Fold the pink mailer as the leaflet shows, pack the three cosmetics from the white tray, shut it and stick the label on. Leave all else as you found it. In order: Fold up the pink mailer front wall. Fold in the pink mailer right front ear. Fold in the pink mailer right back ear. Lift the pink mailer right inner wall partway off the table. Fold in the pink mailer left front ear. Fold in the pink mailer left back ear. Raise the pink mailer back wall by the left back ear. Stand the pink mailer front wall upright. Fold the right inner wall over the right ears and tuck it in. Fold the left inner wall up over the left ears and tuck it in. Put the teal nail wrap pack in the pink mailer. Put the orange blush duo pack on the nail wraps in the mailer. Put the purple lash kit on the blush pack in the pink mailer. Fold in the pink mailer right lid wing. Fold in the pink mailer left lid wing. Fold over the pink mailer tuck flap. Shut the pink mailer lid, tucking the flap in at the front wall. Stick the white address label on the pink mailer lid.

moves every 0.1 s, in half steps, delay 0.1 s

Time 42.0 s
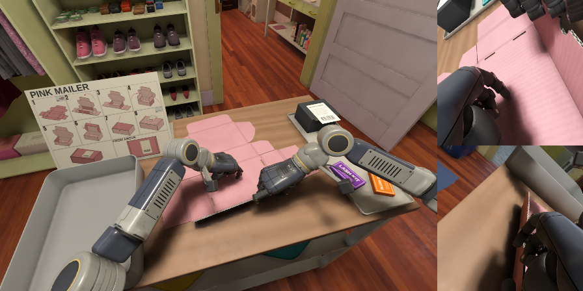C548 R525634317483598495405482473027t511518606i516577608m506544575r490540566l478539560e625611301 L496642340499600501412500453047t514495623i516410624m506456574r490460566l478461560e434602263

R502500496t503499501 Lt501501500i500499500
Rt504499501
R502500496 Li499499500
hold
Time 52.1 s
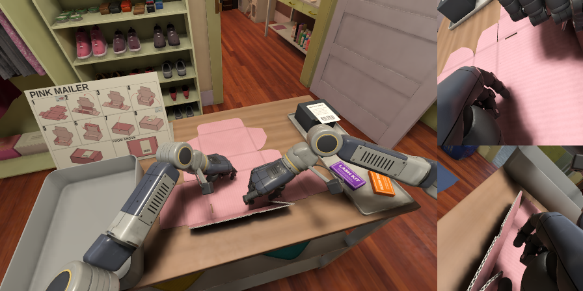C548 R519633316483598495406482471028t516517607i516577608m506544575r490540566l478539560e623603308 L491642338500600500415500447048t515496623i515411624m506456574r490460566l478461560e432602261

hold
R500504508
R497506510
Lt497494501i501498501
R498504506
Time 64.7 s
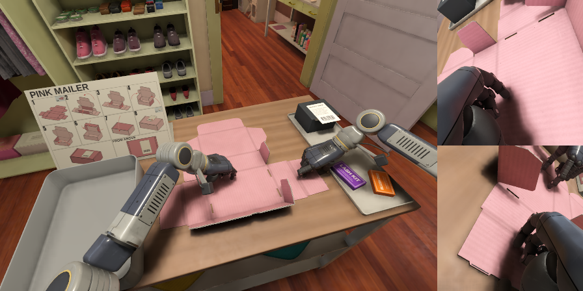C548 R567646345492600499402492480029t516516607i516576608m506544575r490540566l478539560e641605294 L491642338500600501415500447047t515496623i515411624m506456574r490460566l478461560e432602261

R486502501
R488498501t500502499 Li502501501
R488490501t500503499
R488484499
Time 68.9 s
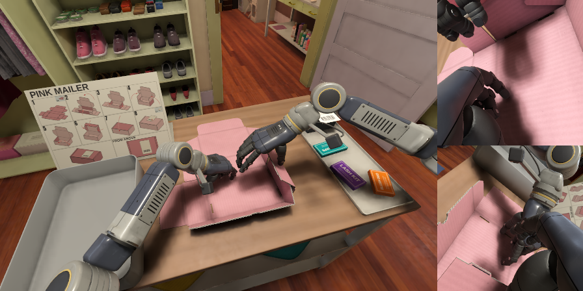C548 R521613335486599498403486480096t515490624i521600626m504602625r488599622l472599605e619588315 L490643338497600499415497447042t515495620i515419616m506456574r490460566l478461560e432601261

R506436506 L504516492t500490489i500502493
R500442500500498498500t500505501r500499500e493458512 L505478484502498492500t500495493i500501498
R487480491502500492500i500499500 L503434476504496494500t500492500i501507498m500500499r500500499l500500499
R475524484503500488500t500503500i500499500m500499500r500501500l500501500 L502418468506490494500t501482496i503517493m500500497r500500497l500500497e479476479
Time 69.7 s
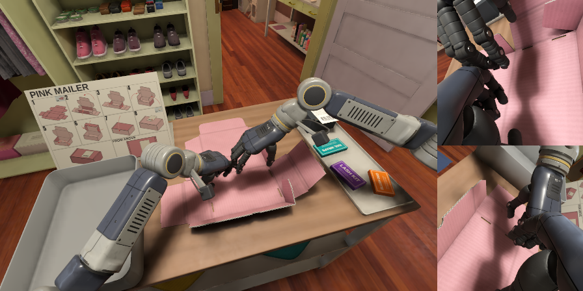C548 R515619335496600499402496479078t515503626i521595626m505596625r488592622l472597606e613586317 L489626329507600507430510430024t516482607i517428607m506457574r490460566l479461559e426601247

R496594494502500492500t500504500i500499500m499498500e490532493 L492472429508466493500i499493500
R498582500t501513499i500493500m499496499e488530493 L479494415504466498500i500495500
R498570498500500496500t501522499i500489501m500494499e493530492 L469504412502464500500i500499500
R498560498t500489498i500504499m500503500e493528492 L467510412502464500500i500501500
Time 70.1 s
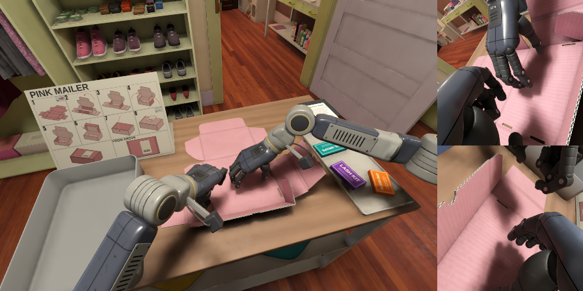C548 R515637335500600500402500479058t516517626i521588627m504591625r488597622l472597606e611593316 L485622313508599514451516414029t516483607i516421608m506456574r490460566l479461560e427606225

R498546498e494522494 L469516416502464498500i500502500
R500532498 L474530440500472498500
R506536500t500487499 L481556481500484500500
R510540503t501487499 L489570511
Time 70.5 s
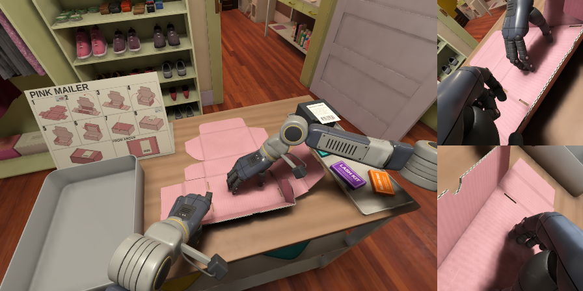C548 R513642334500600501402500479076t514505625i521597626m504595625r488597622l472597606e610595315 L479629300506598517470518406028t516483607i516423608m506456574r490460566l479461560e437614203

Rt501487499 L495560520
Rt501486498m499503501 L497540516
Rt501485498m499504501 L499518510
Rt501484497m499505501
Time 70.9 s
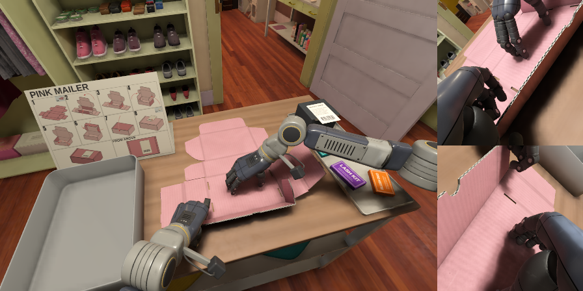C548 R512642334500600501402501479077t515503625i521597625m505594625r488597622l472597606e609595316 L478638303506598517470518406028t516483607i516423608m506456574r490460566l479461560e440616202

Rt501482496m499506501
Ri500499500m499505502
hold
R510536503t501498499
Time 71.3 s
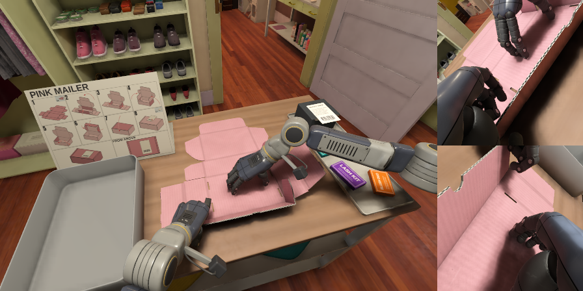C548 R513642334497600500402497479095t515488622i521598625m505597624r488597622l472597606e611597315 L478638303505598517470518406028t516483607i516423608m506456574r490460566l479461560e440617202

Rt501501500 L498502504
Rt501503501m498503503 L498502506
Rt501505501
Rt501506502i500498501
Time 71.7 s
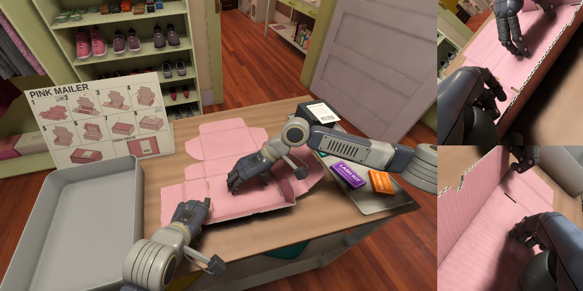C548 R513642334497600501402497479094t515489622i521597625m505598624r488597622l472597606e611597315 L478638304505598517470518406028t516483607i516423608m506456574r490460566l479461560e440617202

Rt501507502i500499500
Rt501508502m497502503
Rt501510502 L497500514498506500500
Rt501511502m497501503 L492494530498512500500
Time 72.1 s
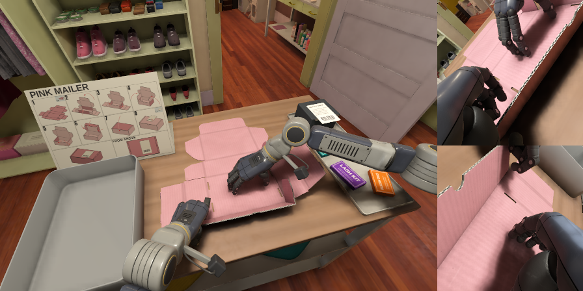C548 R514642334497600501402497479093t515490623i521596625m505598625r488597622l472597606e611597315 L478638304506598517470518406028t516483607i516423608m506456574r490460566l479461560e440617202

Rt501512502 L489490545500522500500
Rt501513502 L493488556500530500500
Rt501514502m497499503 L502484558500538500500
Rt501515502 L519482557500546500500e461464588
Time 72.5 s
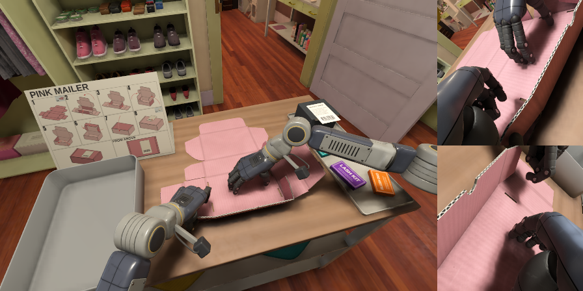C548 R514642334497600501402497478092t515491623i521596625m504599625r488597622l472597606e611597315 L477636313508599515453517413029t516484607i516423608m506456574r490460566l479461560e433613214

Rt501516502m497498502 L535482548502550498500e473466588
Rt501516502m497498502 L548484537500552498500
Rt501517502m497497502 L559486522500552500500
L564490506500552500500t499499499
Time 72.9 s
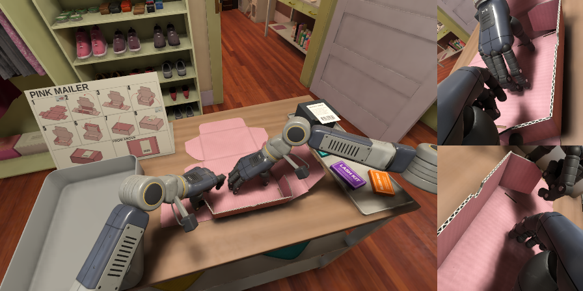C548 R514642334497600501402497478089t515493623i521596625m504599625r488597622l472597606e611596315 L487631322514599510421517441029t516484607i516423608m506456574r490460566l479461560e426605237

Rt501517502m497497502 L565498490500550500500
Rt501518502m497496502 L561506478500548498500
Rt501519502 L550510469500544498500t500499500e508500533
L538512464500538500500
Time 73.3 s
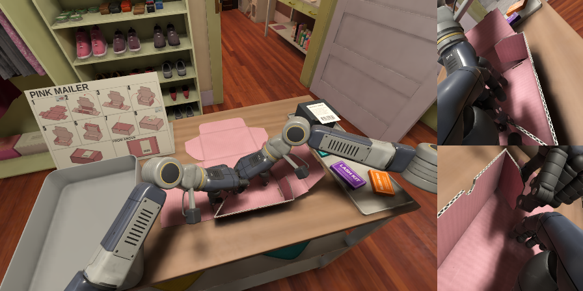C548 R514642334498600501402498478088t515494624i521596625m504599625r488597622l472597606e611596315 L499631319517598505406518470028t515483606i516423608m506456574r490460566l479461560e428605247

Rt500519502m497495502 L528512468500530500500
L520510475498522500500t501500500
Rt500518502 L511506487498512500500
hold
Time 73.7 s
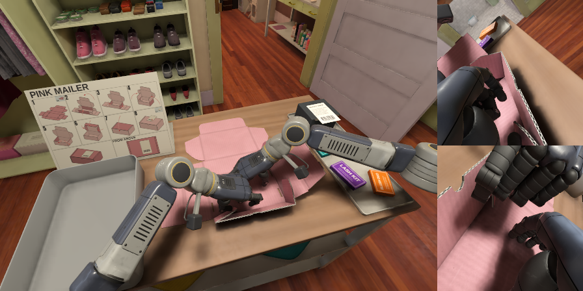C548 R514642334498600501402498478086t515497624i521596625m504599625r488597622l472597606e611596315 L505633312517598502402517490027t515482607i516423608m506456574r490460566l479461560e429605250

Rm498494502
L500502504500500500500t501501500
hold
Rm498494502 L494500504500498500500
L488496507500492500500
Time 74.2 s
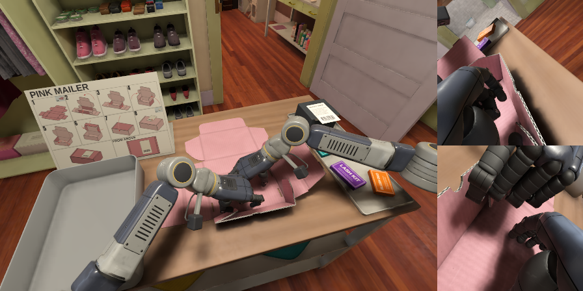C548 R514642334498600501402499478084t515498625i521596625m504598625r488597622l472597606e610596315 L505633312517598502402517491028t516483607i516423608m506456574r490460566l479461560e429605251

Rm498493502 L473488520500486500500
Rt500514501 L456480533498480500500
L438482536498482500500e487482487
L424488533500490500500e487482485
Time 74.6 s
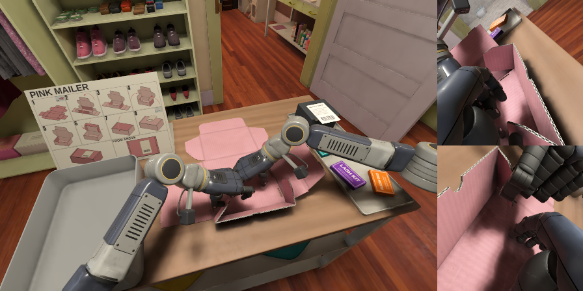C548 R513642334499600501402499478084t515499625i521596625m504598625r488597622l472597606e610596315 L498630316517598503404517479028t516483607i516423608m506456574r490460566l479461560e428604249

L425496541500494500500e492484502
Rt501513501m499493501 L434504560500494500500e499484522
Rt501512502 L444512569500486502500
Rm499493501 L448516569498476504500
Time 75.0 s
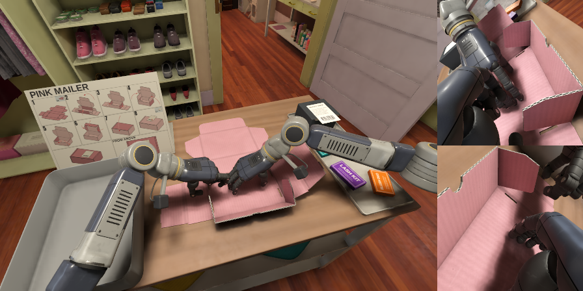C548 R513642334499600501402499478083t515499625i521596625m504597625r488597622l472597606e610596315 L483629327517598504405518474028t516483607i516423608m506456574r490460566l479461560e426600249

L448518565498470504500
Rt501512501 L446518565500468504500e501492514
L448524565500470504500e501490518
L452534565498472506500
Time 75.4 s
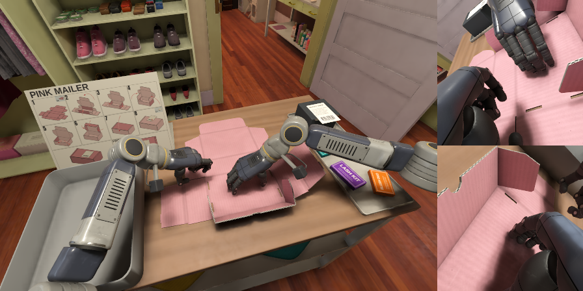C548 R513642334499600501402499478084t515498625i521596625m504597625r488597622l472597606e610596315 L471633341513599506413515453028t516483607i516423608m506456574r490460566l479461560e427599254

Rt501512501 L456538561496476506500
Rt501511501 L463540554498480506500
Rm498494502 L476542537500488506500
Rt500511501 L491540517500494504500
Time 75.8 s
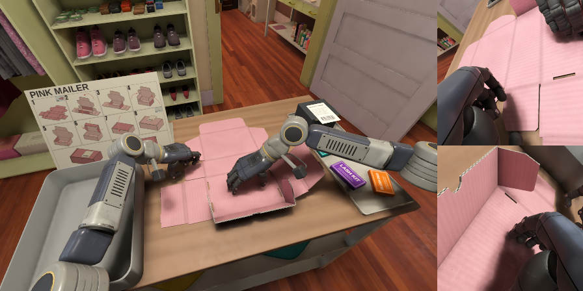C548 R513642334499600501402499478084t515498625i521596625m504597625r488597622l472597606e610596315 L461641353509599506421510439028t516483607i516423608m506456574r490460566l479461560e429598260

L502532508
L506522504500500500500
Rt500510501 L510512503e500498502
Rm499494503 L520510503
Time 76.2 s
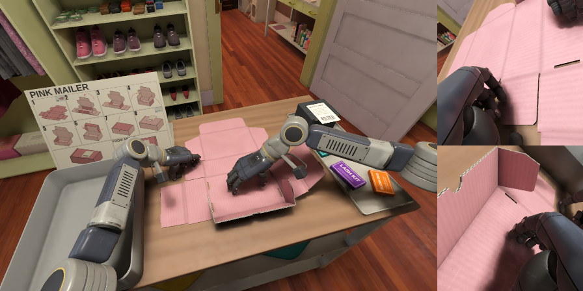C548 R513642334499600501402499478084t515498625i521596625m504597625r488597622l472597606e610596315 L461646354508600506422510438028t516483607i516423608m506456574r490460566l479461560e431600262

Rt501510501 L526510506
L526510506
L520508505
Rt501509501 L518508503t501499500
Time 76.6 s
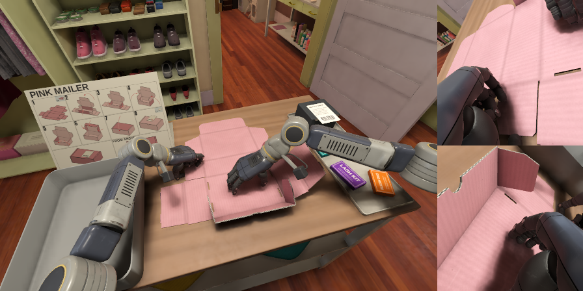C548 R513642334498600501402498478084t515497624i521596625m504596626r488597622l472597606e610596315 L464646355507600506422509438030t514485607i516423608m506456574r490460566l479461560e431599263

L516504505t502498500
Rm498496502 L514496505t503497499
L516484505500500496500
L522468505502500494500t503496498
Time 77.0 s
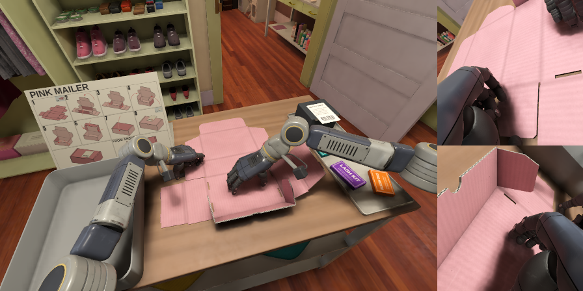C548 R513642334498600501402498478084t515497624i521596625m504596626r488597622l472597606e610596315 L465645355507600506422509438031t514486608i516423608m506456574r490460566l479461560e431599263

L536456508504500494500t503495498
L550448509504500494500t504495497
Rm499498501 L567454510t506494497e501482516
Rt499512501m499499501 L581470511e507484522
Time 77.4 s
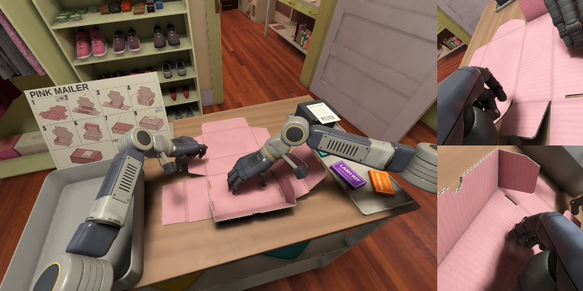C548 R513642334498600501402498479085t516495624i521596625m503594625r488597622l472597606e611596315 L469635357510599509423513438029t513484607i516423608m506456574r490460566l479461560e431597263

Rm500500501 L589498514t507496498e514498527
Rt499513501m500501502 L585526515e520510525
Rt499512502 L569548514t504504502e521518519
L557550511t501505502
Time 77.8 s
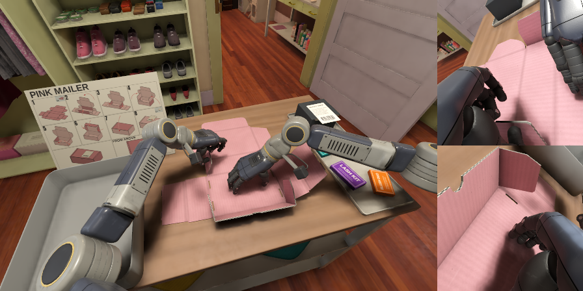C548 R514642334499600501402499479084t516497624i521596625m504597625r488597622l472597606e610596315 L487633359510599508422513438023t519478605i516423608m506456574r490460566l479461560e433594269

L542546507t500504501
L528540506t499504501
Rm500500502 L514528503t498503501
Rt497511501
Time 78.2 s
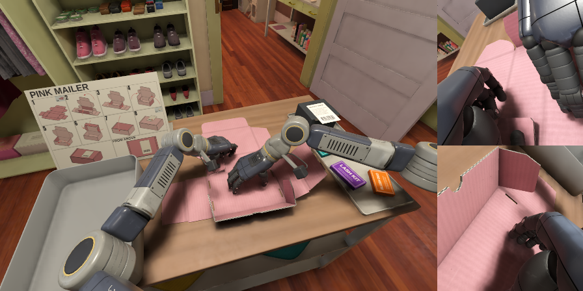C548 R514642334499600501402499479084t516497625i521596625m504596625r488597622l472597606e610596315 L495643361511599508423514438028t519483607i516423608m506456574r490460566l479461560e438600272

Rm500501503 Lt498502500
L498502502t498501500
Lt498499500i500502500
Rt496511501 L498490506502508502500t499495500i500505500
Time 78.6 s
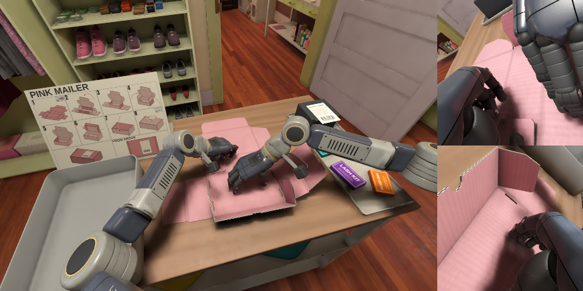C548 R514642334498600501402498479084t516497625i521596625m504596626r488597622l472597606e611596315 L495643361511599509423514438029t517484607i516423608m506456574r490460566l479461560e438600272

L495474510506520506500i501505500
L488468507507524508500t501495500i501505500
Rm500502502 L480474503507522510500t501496500i501505500
L474480500507520510500i500505500
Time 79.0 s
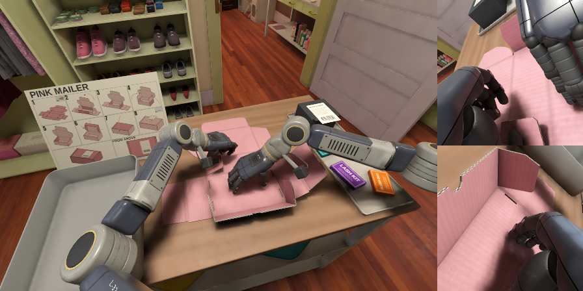C548 R514642334498600501402498480084t516497625i521596625m504596626r488597622l472597606e611596315 L493638362507599512414512450021t516479607i517429608m506456574r490460566l479461560e438597274

Rt495510500 L472484500507520510500i500505500e492480502
L468488498507520510500t500497499i500505500e490482497
L468492494507520508500t500497499i500505500e492490496
Rt495510501m499503501 L470496494507520508500t501496500i501505500e492494494
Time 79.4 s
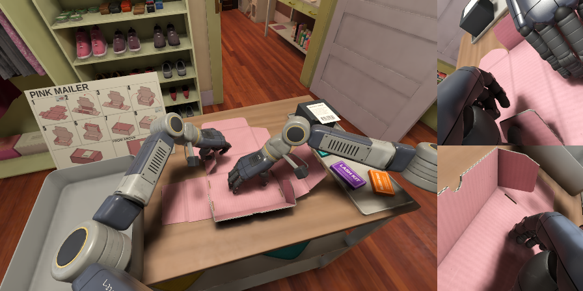C548 R514642335498600501402498480084t516497624i521596625m504596626r488597622l472597606e611596315 L487634361501599517407507464015t517476606i517435608m506456574r490460566l479461560e437593275

Rt494510501 L472502492507522510500t501496500i501505500
L476504493507522510500i501505500
L476504497509520511500t500496500i500505500
L478506497506514506500t499496500i500505500
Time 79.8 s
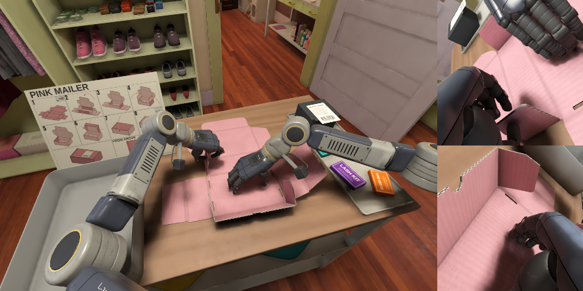C548 R514642334498600501402499480084t516497624i521596625m504596625r488597622l472597606e611596315 L481634360497597524402502480007t518471606i519441608m506456574r490460566l479461560e435592273

L482508499t500496500i501505500
L488506499t500496500i501505500
Rt494510501m500504502 L490504499t500496500i500505500
L492502500t500496500
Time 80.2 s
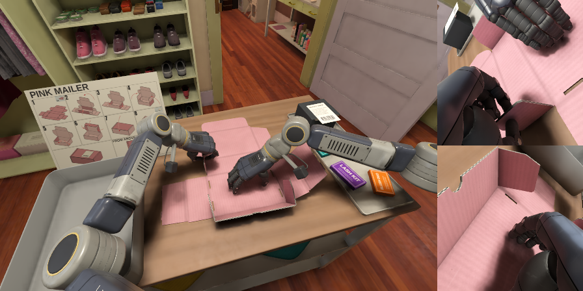C548 R514642334498600501402499480084t516497624i521596625m504596625r488597622l472597606e611596315 L477635359496597525401501484000t517466607i519446608m506456574r490460566l479461560e435593272

Lt500498500
Lt501497498i501504497m500500499r500500499l500500499
Lt502489492i503511491m500500497r500500497l500500498
Lt502481487i504517486l501500497
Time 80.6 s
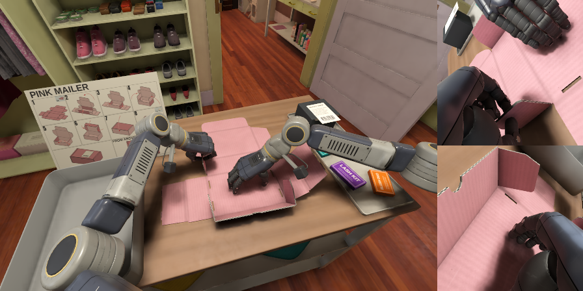C548 R514642334499600501402499480084t516497624i521596625m504596625r488597622l472597606e611596315 L477635359496597525401500484000t518464606i519449607m506456573r490460565l478461559e434593272

L500502502t503480486i505518485m500500497r500500497
Rt494509501m500505502 Lt503479486i505519485m500500497r500500497l501499497
L498500500504500502500m500500497r500500497
L498496494512500503500m500500497r500500497l500500498
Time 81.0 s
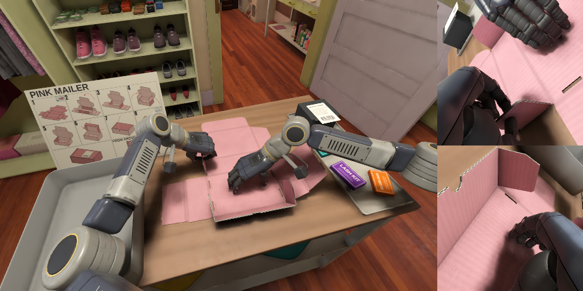C548 R514642334498600501402499480084t516497624i521596625m504596625r488597622l472597606e611596315 L477635359496597526401500484000t518463606i519449607m506456570r490460562l479460556e435593272

L501492486520498503500i505520484m500500497r500500497l500500498
L501490480528498504500e473518444
L502488472530500506500m500500497r500499497l500499498
Rt494508501 L502488464528500506500
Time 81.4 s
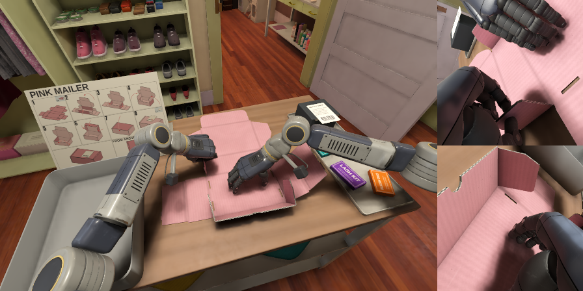C548 R514642334499600501402499480084t516498625i521596625m504597625r488597622l472597606e611596315 L477633357494591542401500484000t518463606i519450608m506456567r490460559l479460553e431596265

L505492456524500503500i505520483m500500497l500499498
L507494452518500503500
Rm498505502 L509500450510500503500m500499498r500499499l500499499
Rt495507500 L509508452506500500500
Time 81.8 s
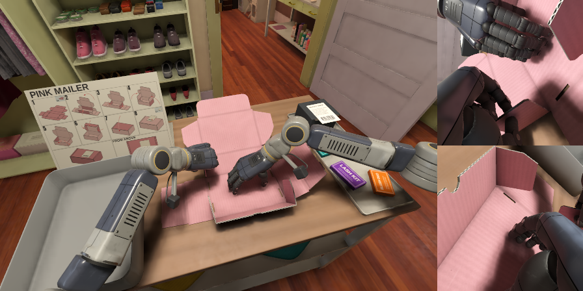C548 R514642334499600500402499479084t515498625i521596625m505597625r488597622l472597606e611596315 L479631347491582557401500484000t518463607i519450608m506455564r490459557l478458551e427603249

L507516454e497514454
Rm497505501 L507524456t502479485r499498499
L504530464
Rt496506501 L504534474
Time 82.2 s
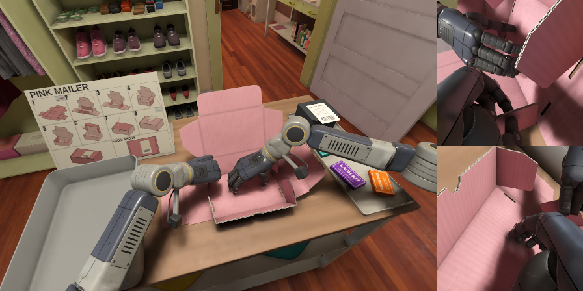C548 R514642334498600501402499479084t515498624i521596625m505597625r488597622l472597606e611596315 L480634339491581559401501484000t518463606i519450608m506455563r490457556l478458551e427606240

Rm497504501 L501536486498500502500
Rt497505501 L498538494
L498532500
L496524506
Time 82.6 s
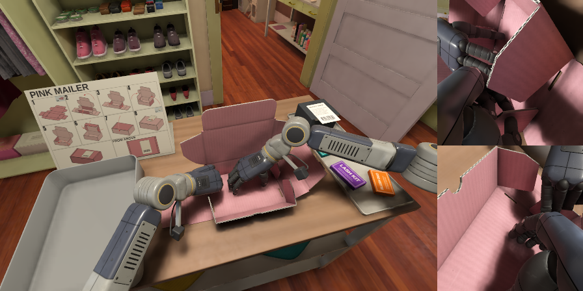C548 R514642334499600501402499479084t514498625i521596625m504597625r488597622l472597606e610596315 L481637335491580559401500484000t518463606i519450608m506455563r490457556l478458551e429609236

Rt498504500
hold
Rt499503500i500501500m498506501r500501500l500502499
R506532506t499501500i500503500m498508501r500503500l500503499
R506520506t499500500
R504504506t500499500m499508501
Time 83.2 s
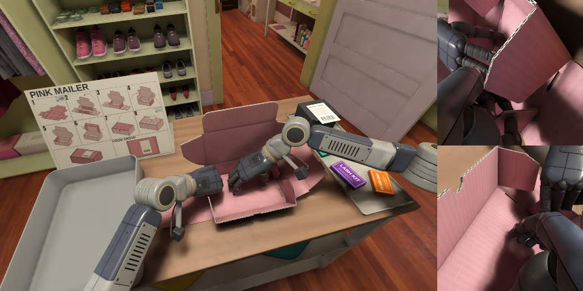C548 R514642334499600501402499479084t514499625i521599625m503599625r488600622l472599605e611596315 L481638335491580559401500484000t518464606i519450607m506455563r490457556l478458551e429609236

R502486504t500499500m499508501
R500478502t501497500
Rt501497500m501497499
Rt501497500m501494499
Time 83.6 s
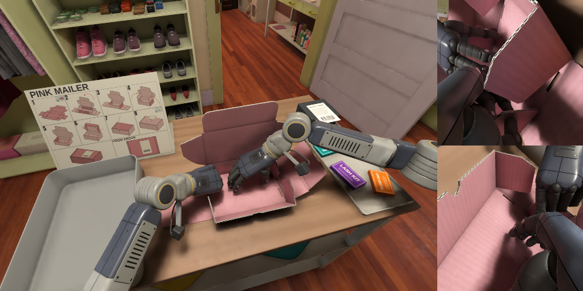C548 R514639334500600500402500479091t514497625i521599625m502606626r488600622l472599605e611595315 L481638336491580559401501484000t518464605i519450607m506455563r490457556l478458551e429609236

Rt501498500
R500500502m501497500
hold
R500498500t500505500i500494500m500495500r500495500l500498501
